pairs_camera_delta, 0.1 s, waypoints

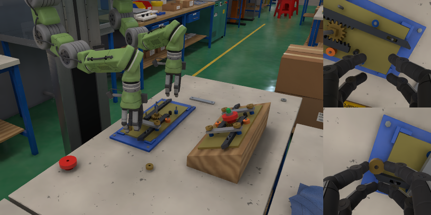R -101 72 1026, 0 89 45, 17 -44 88, 18, tips 18 -18 146, 18 17 146, -18 6 142, -18 -6 142. L 49 -70 1230, -1 89 45, 17 -44 88, 34, tips 19 25 147, 18 -25 146, -18 -25 146, -18 25 147. Base. Camera 598, 0 -89 -45

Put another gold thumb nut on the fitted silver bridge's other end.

R: position x=+11 y=-48 z=+69 rotation rx=+0.6 ry=-3.0 rz=-1.2 grip=-14 thumb thumb_x=+0 thumb_y=+12 thumb_z=-4 index index_x=+0 index_y=-16 index_z=-6 middle middle_x=+0 middle_y=-5 middle_z=-2 ring ring_x=+0 ring_y=+5 ring_z=-2 | L: position x=+47 y=-7 z=+20 rotation rx=+0.0 ry=-6.7 rz=-3.9 grip=-1 thumb thumb_x=+0 thumb_y=-1 thumb_z=+0 index index_x=+0 index_y=+0 index_z=+0 middle middle_x=+0 middle_y=+0 middle_z=+0 ring ring_x=+0 ring_y=+0 ring_z=+0 | base forward=+0 left=+0 turn_left=+0.0
